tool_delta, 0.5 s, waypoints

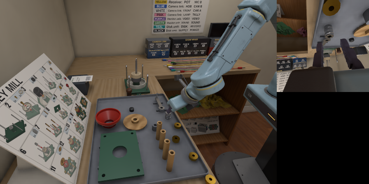R 160 381 528, -30 85 43, -82 0 -57, 37. Camera 451, 0 50 86, 100 0 0

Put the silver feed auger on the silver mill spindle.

R500506546
